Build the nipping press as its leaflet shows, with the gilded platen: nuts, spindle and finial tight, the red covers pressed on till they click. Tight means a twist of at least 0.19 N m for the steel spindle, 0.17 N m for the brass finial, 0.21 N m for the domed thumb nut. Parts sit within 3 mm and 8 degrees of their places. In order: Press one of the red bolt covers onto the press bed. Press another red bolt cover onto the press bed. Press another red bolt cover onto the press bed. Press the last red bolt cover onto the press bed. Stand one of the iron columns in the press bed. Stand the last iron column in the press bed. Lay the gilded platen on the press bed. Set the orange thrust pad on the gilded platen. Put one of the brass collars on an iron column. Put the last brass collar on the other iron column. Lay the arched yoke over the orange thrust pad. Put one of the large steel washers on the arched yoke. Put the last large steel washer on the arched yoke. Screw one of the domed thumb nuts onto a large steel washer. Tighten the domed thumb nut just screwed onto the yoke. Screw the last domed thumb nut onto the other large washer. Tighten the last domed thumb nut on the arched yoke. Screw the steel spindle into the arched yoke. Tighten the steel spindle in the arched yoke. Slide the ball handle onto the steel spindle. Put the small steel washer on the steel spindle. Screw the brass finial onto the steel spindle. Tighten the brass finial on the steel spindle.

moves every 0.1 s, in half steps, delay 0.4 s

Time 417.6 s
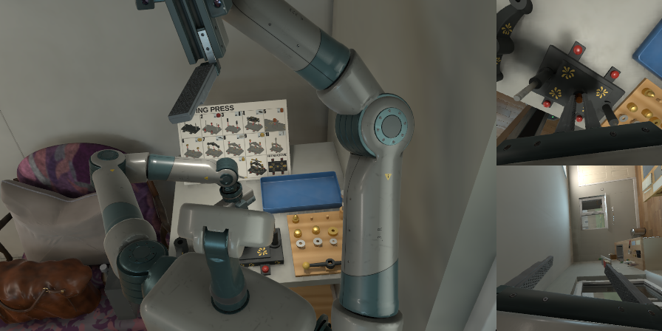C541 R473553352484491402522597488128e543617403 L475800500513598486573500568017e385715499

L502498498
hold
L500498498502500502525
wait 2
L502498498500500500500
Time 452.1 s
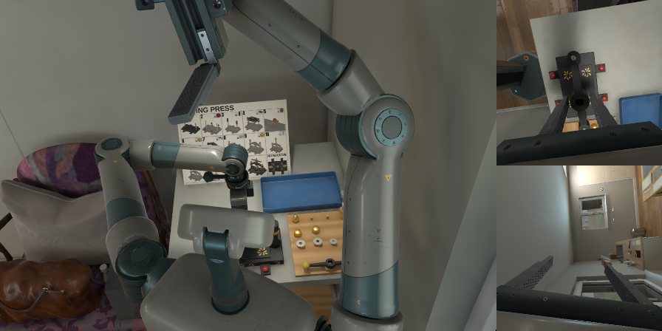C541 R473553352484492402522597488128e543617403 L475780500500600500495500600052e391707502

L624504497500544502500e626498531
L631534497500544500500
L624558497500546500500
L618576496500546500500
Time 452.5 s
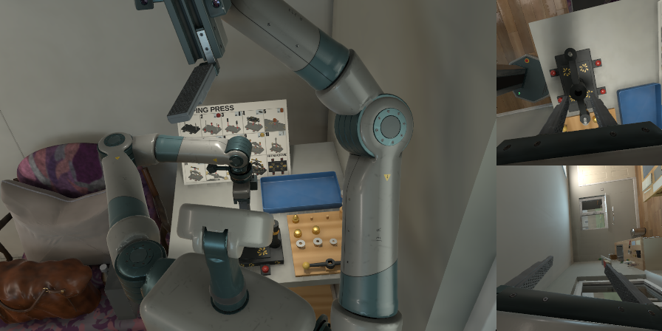C541 R473553352484491402522597488128e543617403 L480773500500600500505500600052e396704503

L605590495502546498500
L598602496502546498500
L579608496502542498500
L561608497502536498500
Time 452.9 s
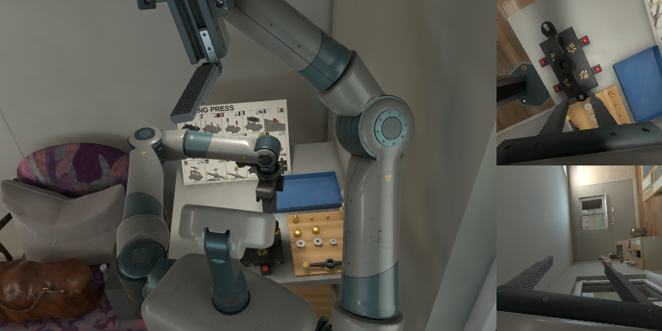C541 R474553353484492402522597488128e542617403 L500776500499600499529501596052e416705508

L538596497502526500500
L520576498
L510550498
L503526497
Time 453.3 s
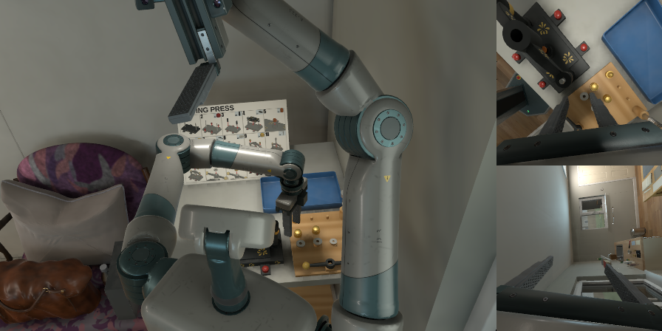C541 R473553352485492402522597488128e542617402 L516792500499600499552501586052e433714508

hold
hold
hold
hold
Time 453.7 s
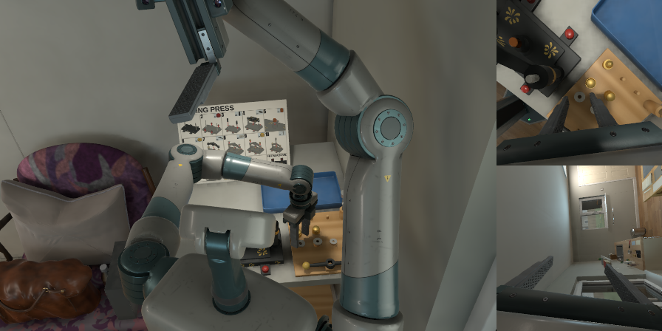C541 R473553352484491402522597488128e542617402 L521806500499600500561501579052e439722507

L502498498500500500486
L502504498
L502510498500500498500
L502514498
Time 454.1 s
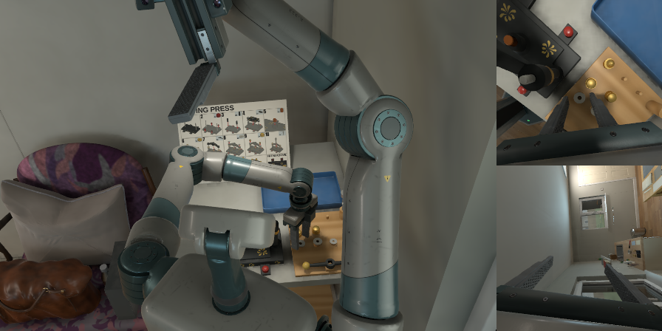C541 R473553352484491402522597488128e542617403 L521807500499600500561500579052e438722507

L502514498
hold
hold
hold
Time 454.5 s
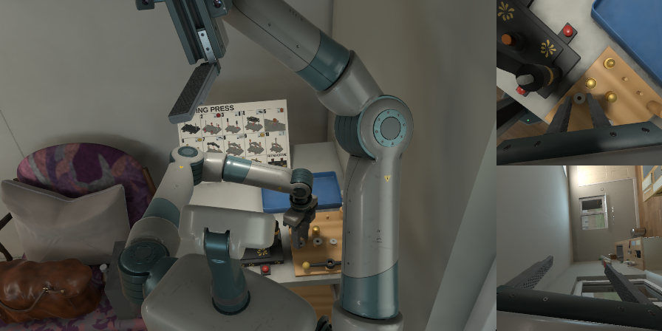C541 R473553352484491402522597488128e542617403 L521808500500600500561500579038e438723507

hold
L499500496500500500462
hold
hold
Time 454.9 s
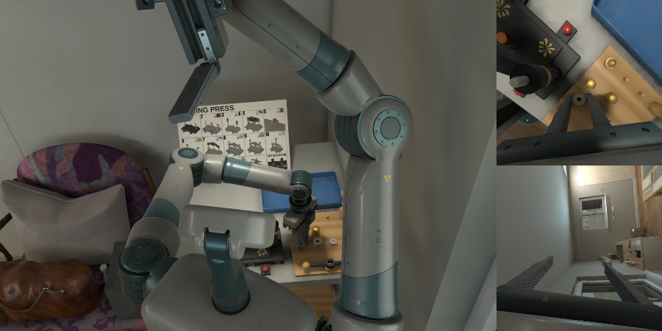C541 R473553352484491402522597488128e542617403 L521809500500600500561500579038e438724507

hold
L502496498
L500480498500496500500
L500460498500492500500e503474503
L495430497500480500500
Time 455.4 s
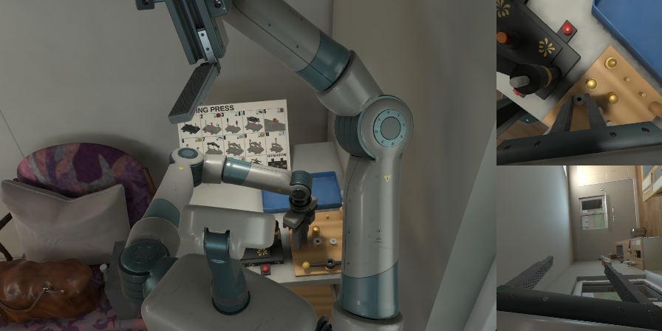C541 R473553352484491402522597488128e542617403 L521810500500600500561500579028e438724507

L489406498500468500500
L479390499500460500500
L463382500500454502500
L445386500500452502500
L426398500500450502500
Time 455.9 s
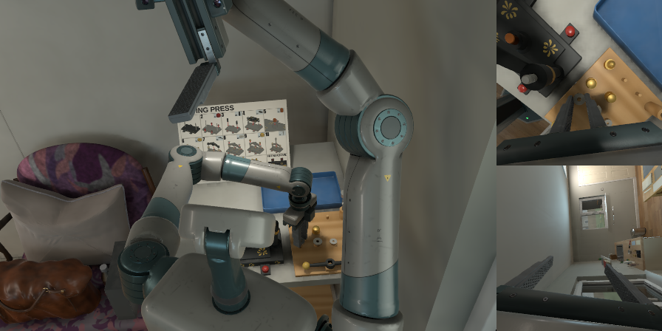C541 R473553353484491402522597488128e542617403 L521805500500600500558500582028e438721507

L416422500498454500500
L416448500498462500500
L431472501498476500500
L451492499
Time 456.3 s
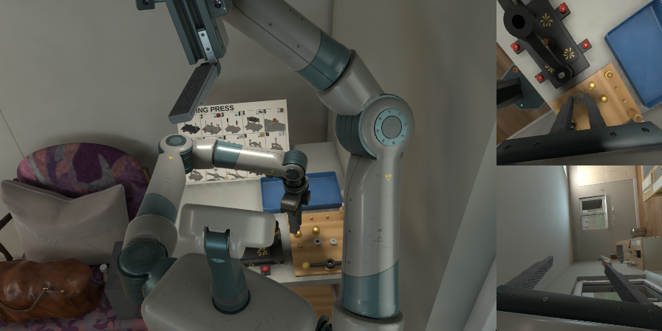C541 R473553352484491402522597488128e542617403 L514785501501600500533500594028e428710509

L473498498500494502500
L487500497
hold
hold
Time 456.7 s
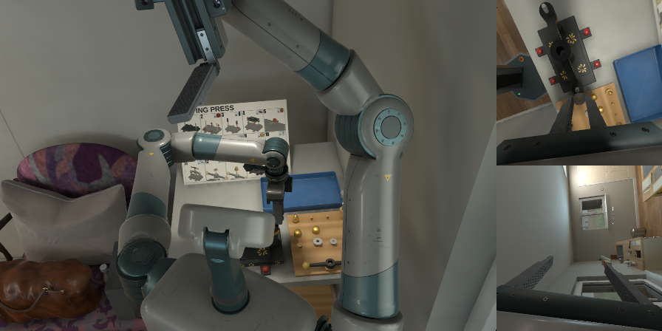C541 R473553352484491402522597488128e542617403 L503777501501600500515500599028e418707508

hold
hold
L502500498
L502504498
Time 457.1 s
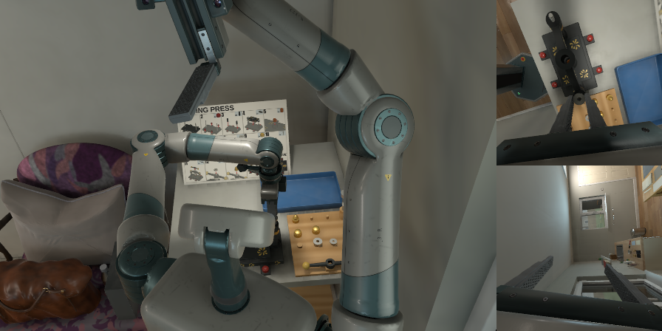C541 R473553352484491402522597488128e543617403 L499778501500600500513500599028e415707508

L502508498
L502512498
L500518498
L500524498
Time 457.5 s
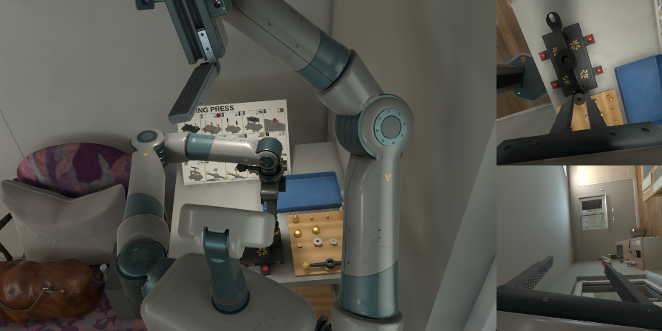C541 R473553352484491402522597488128e542617403 L499778501500600500513500599028e415707508

L500522498e500508500
L502518498
hold
hold
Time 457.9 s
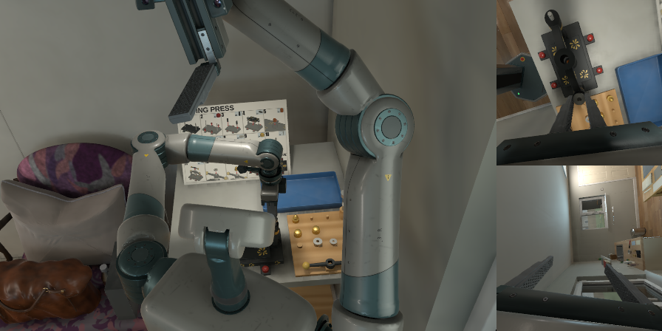C541 R473553352484491402522597488128e542617403 L499780501500600500513500599028e415709508

L501500496
hold
hold
hold
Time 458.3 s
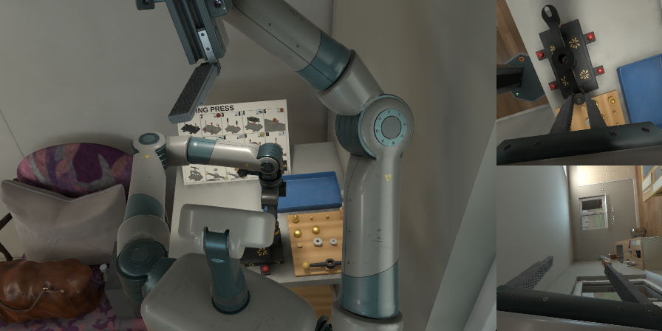C541 R473553352484491402522597488128e542617403 L499783501500600500513500599028e415709508

L500498498500502500510
hold
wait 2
L501496496
L507482496
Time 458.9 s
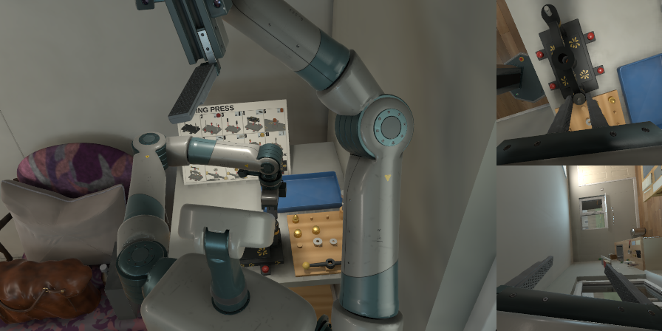C541 R473553352484491402522597488128e542617403 L499783501500600500513500599039e415709508

L520470496
L551478499
L585500497
L610532498
L620556497
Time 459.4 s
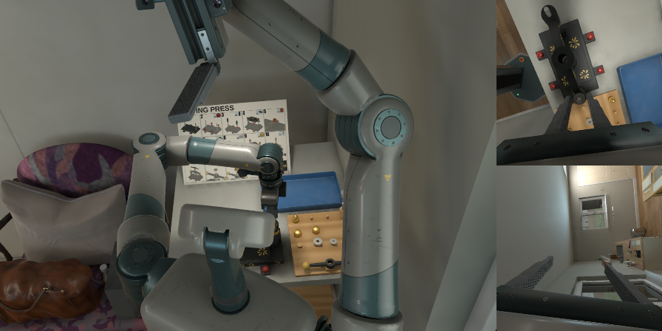C541 R473553352484491402522597488128e542617403 L500782501500600500514500599038e415709508

L620576497
L612586497
L598590496
L579590496
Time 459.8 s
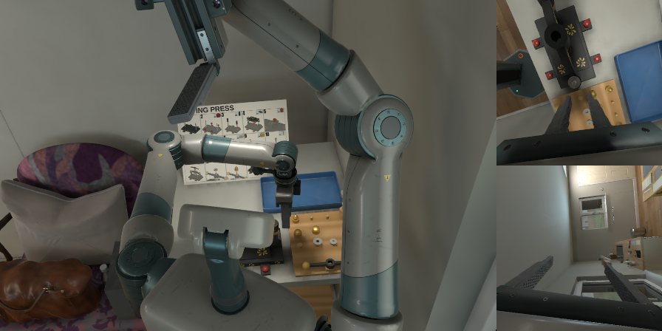C541 R473553352485492402522597488128e542617403 L512783501500600499514501599038e426709509

L555578498
L533562499e534532488
L514536499
hold
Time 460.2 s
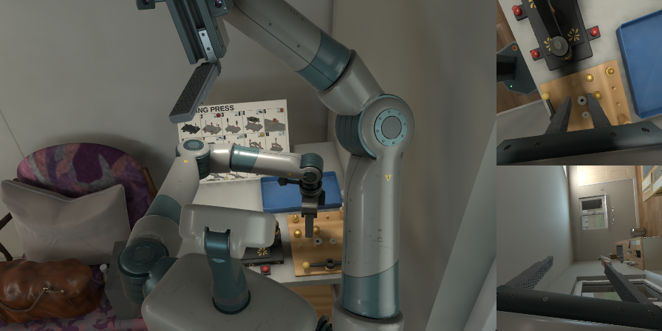C541 R473553352485492402522597488128e542617403 L530797501499600499514501599038e444717507

hold
hold
hold
L502500498
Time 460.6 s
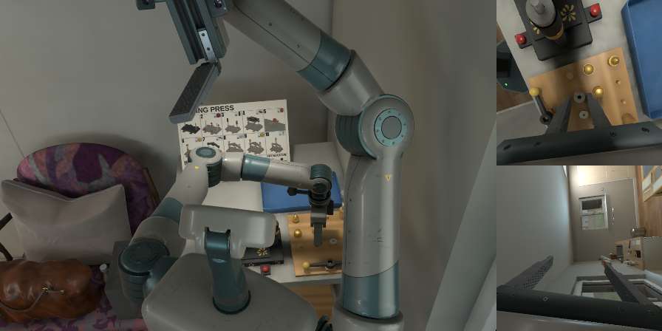C541 R473553352485491402522597488128e542617403 L535806502500600499514501599038e452723505

hold
L502506498
L502512498
L500514498
L500514498
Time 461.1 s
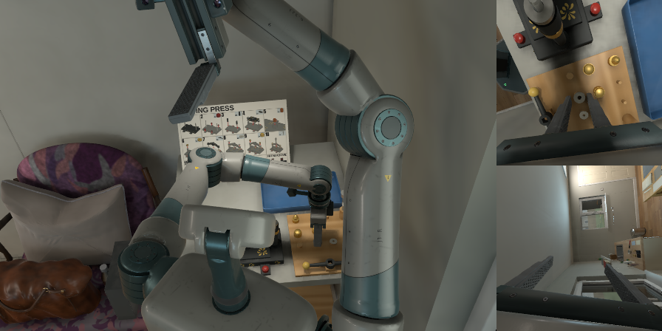C541 R473553352484491402522597488128e542617403 L535807502500600500514500599038e452723505

hold
hold
hold
hold
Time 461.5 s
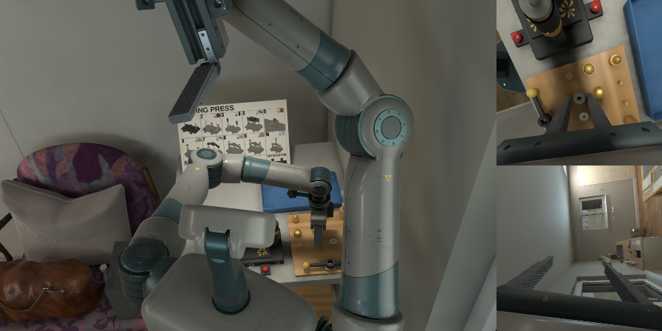C541 R473553352484491402522597488128e542617403 L535809502500600500514500599038e452724505

L502498498500498500462
hold
hold
hold
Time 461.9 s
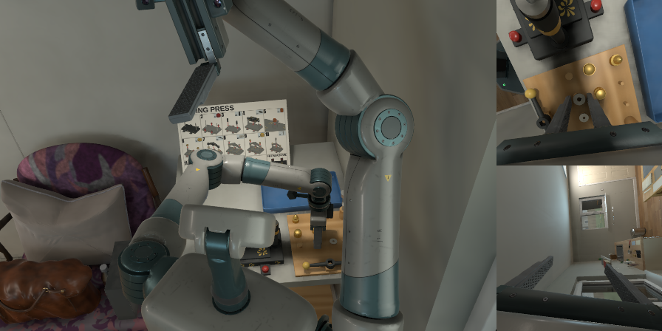C541 R473553352484491402522597488128e542617403 L535810502500600500514500599038e452725505

L500496498
L497478497
L495456497
L487424497502498500500
L474400496500496500500
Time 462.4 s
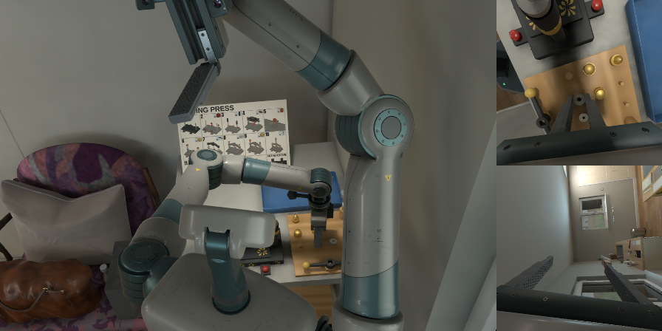C541 R473553352484491402522597488128e542617403 L535810502500600499513501599028e452725505

L452386496500494502500
L430386497500494502500
L409394496500492502500
L394406495498492500500
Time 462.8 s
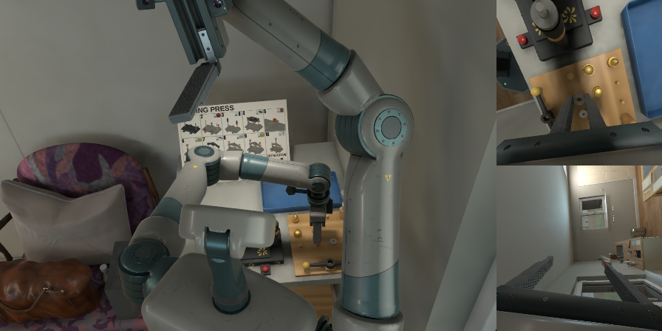C541 R473553352484491402522597488128e542617403 L534802502501600500512500599028e451722505

L382420494498492500500
L373432492498492502500
L367446493498492502500e374466494
L363456492
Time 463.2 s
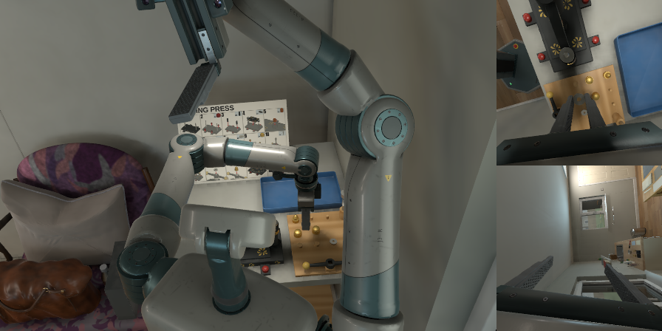C541 R473553352484491402522597488128e542617403 L523785501501600501509499600028e441712508

L361466492498492502500
L359474491
L357482491500492502500
L357490493500492500500
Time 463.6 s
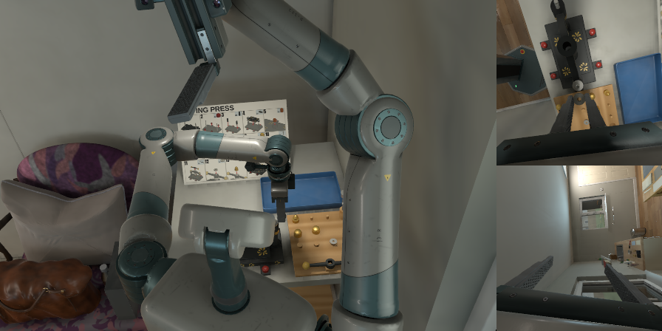C541 R473553352484491402522597488128e542617403 L503775501501600500504500600028e421706509

L357500493500492500500
L359508493498492502500
L371518492498494502500
L388526493
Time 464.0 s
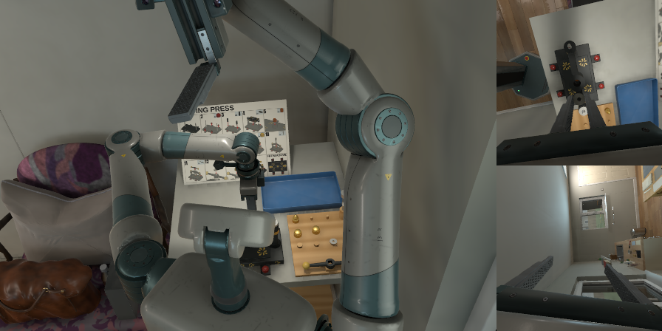C541 R473553352484491402522597488128e543617403 L481771500501600501501499600028e399703504

L419532494
L450532495e452506470
L474524496
L491512496
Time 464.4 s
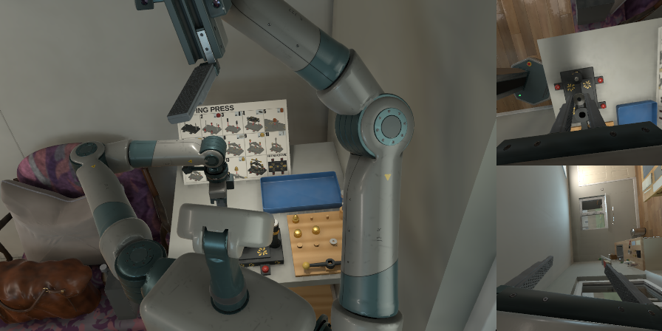C541 R473553352484491402522597488128e543617403 L459772500501600500497500600028e377705495

hold
hold
hold
L500500498
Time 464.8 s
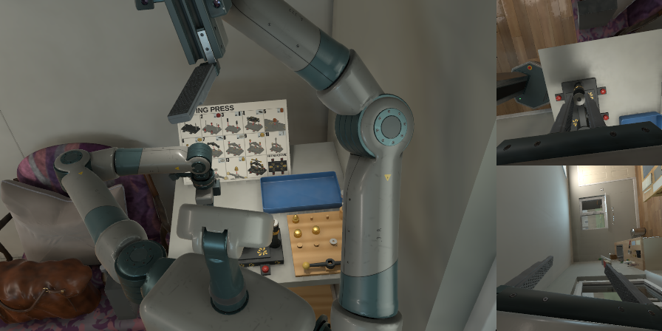C541 R473553352484491402522597488128e543617403 L450778499500600500496500600028e367706489

L500504498
L502508498
L502512498
L502518498
L502522498
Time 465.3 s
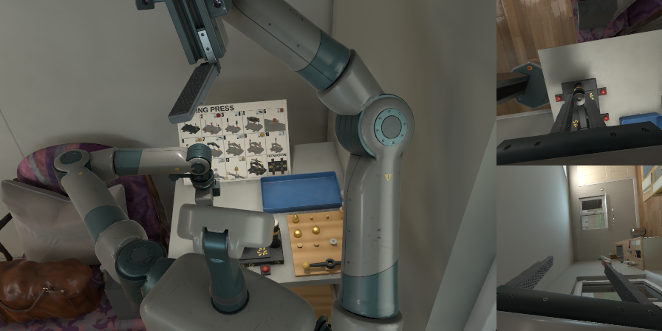C541 R473553352484492402522597488128e543617403 L450778499500600500496500600028e366706489

L502522498
L502516498
L502510498502498500500
hold
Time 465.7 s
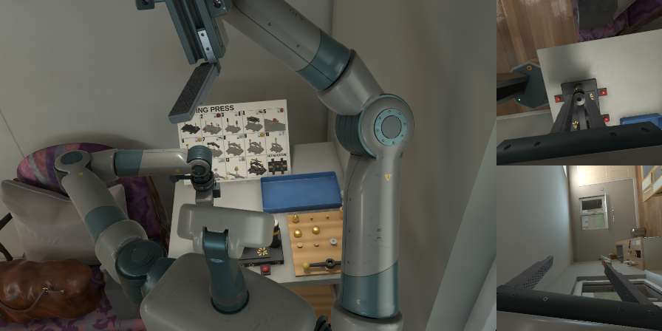C541 R473553352484491402522597488128e543617403 L450780499500600500496500600028e367707489

hold
L499500496
hold
hold
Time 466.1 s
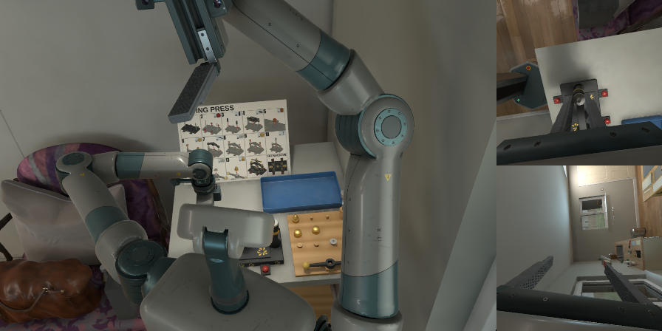C541 R473553352484491402522597488128e543617403 L450783499500600500496500600028e367708489

hold
L501500494
hold
hold
hold
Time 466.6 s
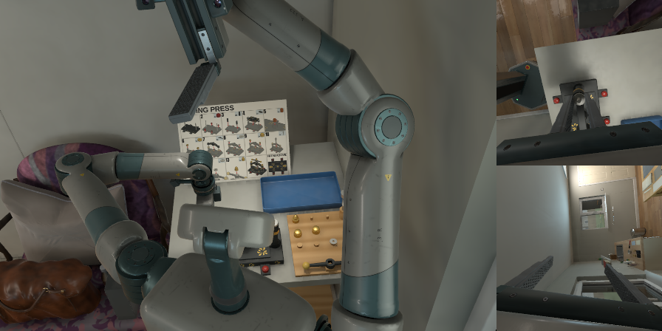C541 R473553352484491402522597488128e543617403 L450783499500600501496499600028e367708489

L501500496500500500510
hold
hold
hold
L502494498
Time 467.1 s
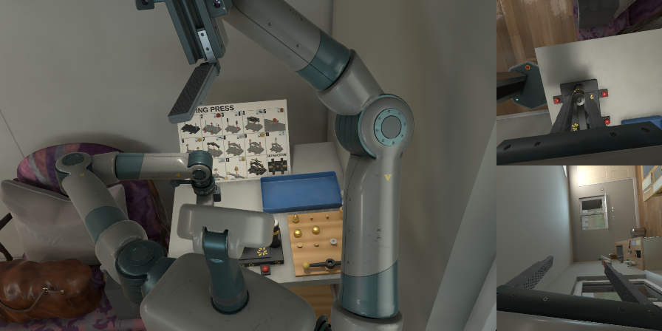C541 R473553352484491402522597488128e543617403 L450783499500600501495499600028e367708489

L506480499
L516464500
L544450506500494500500
L574444512500486500500
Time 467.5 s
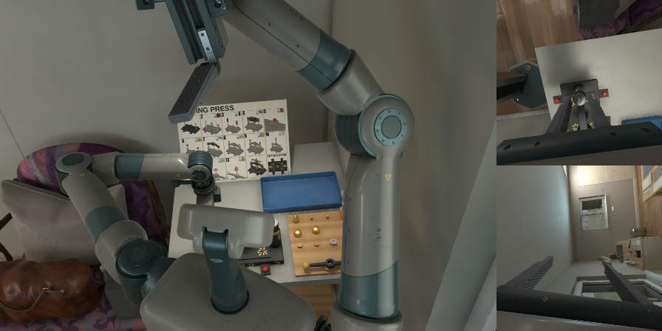C541 R473553352484491402522597488128e543617403 L450784499500600500495500600038e367708489

L604450517500480500500
L621458520500476500500e620480561
L632472521500474500500e631482561
L636482521500474500500
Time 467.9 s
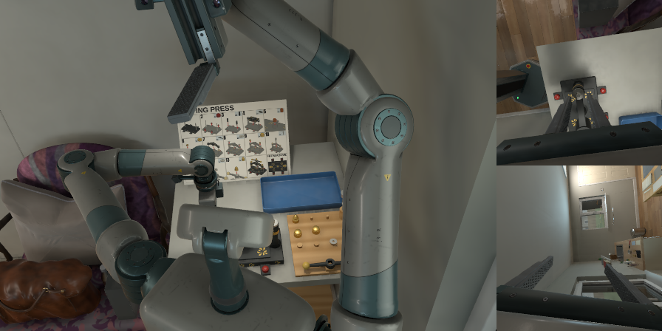C541 R473553352484492402522597488128e543617403 L454778500501600500494500600038e368707490

L638494520500474500500
L638504520502474500500
L636518521502474500500
L632532521502474500500
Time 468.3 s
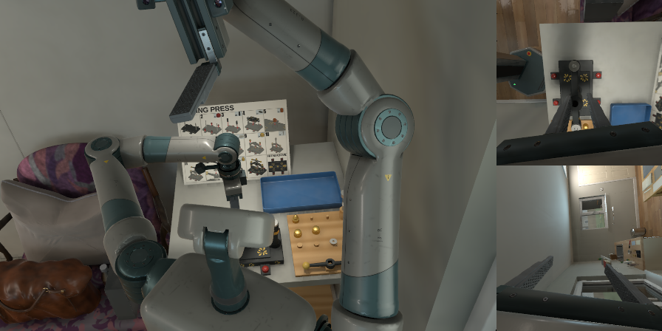C541 R474553353485491402522597488128e543617403 L473773504500600500481500598038e386704500

L626550521502474500500
L617568519502474500500
L602586516502476498500e605546503
L585602512502476498500
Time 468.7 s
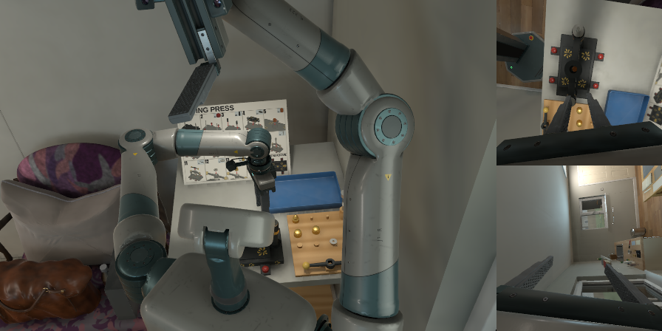C541 R473553352485492402522597488128e543617403 L494774507500600500467500594038e408704507

L561608509502480498500
L540606505502484500500
L521588503
L510566500
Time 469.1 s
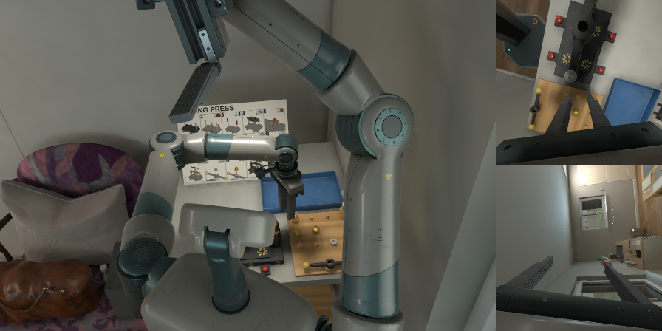C541 R473553352484492402522597488128e542617403 L513785511499600499454500589038e427710509

L504540499502498498500
hold
hold
hold
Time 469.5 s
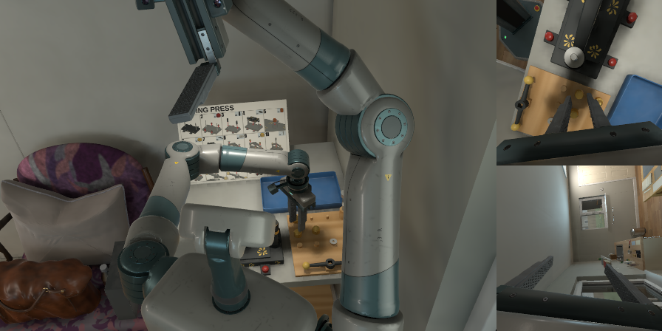C541 R473553352484492402522597488128e542617403 L519801512499600499447500585038e436718508

hold
L501504496
L501512496
L501518496
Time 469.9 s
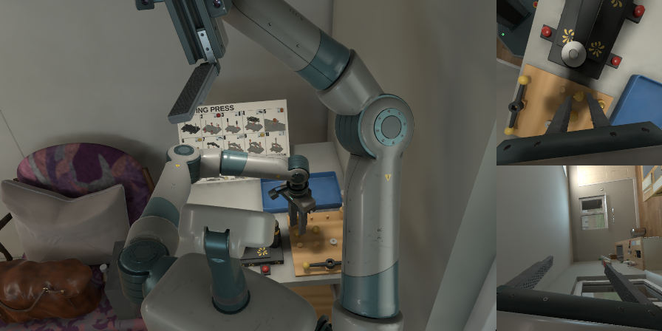C541 R473553352484491402522597488128e542617403 L520805512500600500446500584038e436722507

L502522498
L500520498
L500516498
L500510498
hold
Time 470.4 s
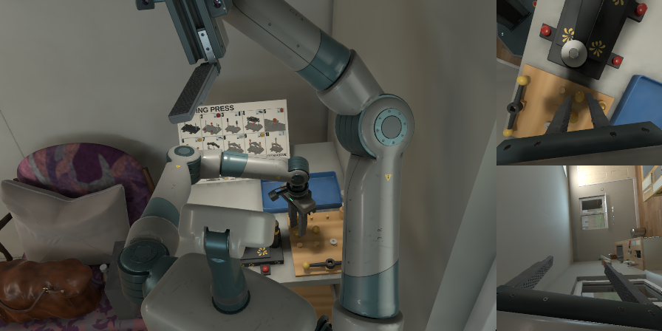C541 R473553352484491402522597488128e542617403 L520806512500600500446500584038e436723507

hold
hold
hold
L502498498500500500462
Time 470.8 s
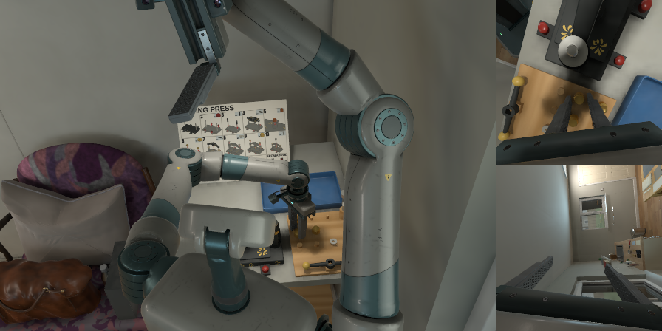C541 R473553352484491402522597488128e542617403 L520809512500600500446500584038e437724507

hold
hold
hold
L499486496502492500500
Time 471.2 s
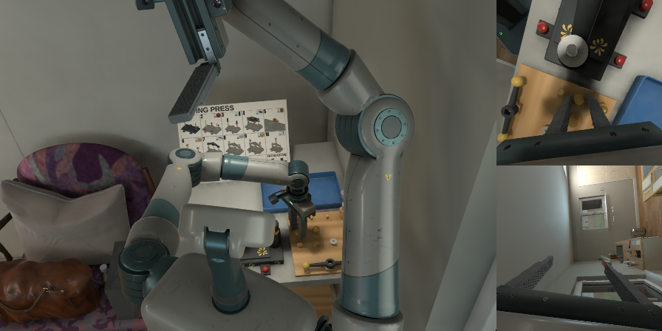C541 R473553352484491402522597488128e542617403 L520810512500600500446500584033e437724507

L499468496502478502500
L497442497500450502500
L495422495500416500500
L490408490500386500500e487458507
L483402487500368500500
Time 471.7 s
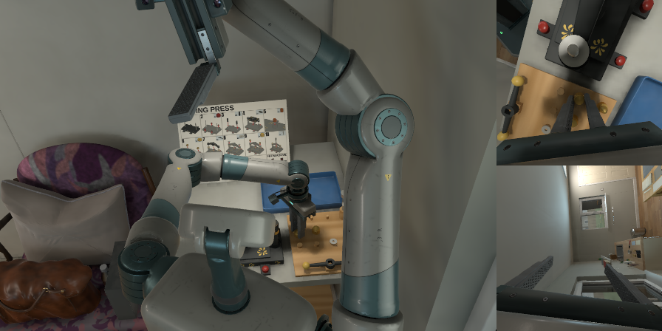C541 R473553352484491402522597488128e542617403 L520809512500600500444500583026e437724507

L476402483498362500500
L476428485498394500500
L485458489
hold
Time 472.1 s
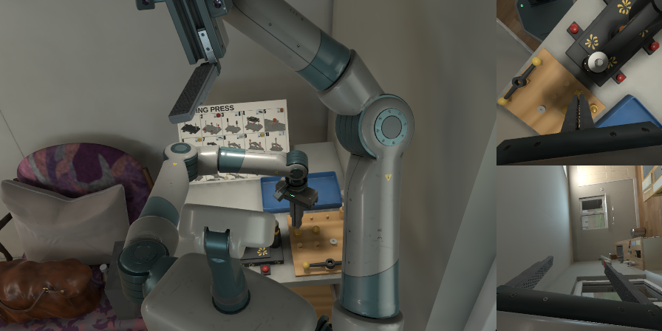C541 R473553352484491402522597488128e542617403 L518797512500600500413500550000e435720508

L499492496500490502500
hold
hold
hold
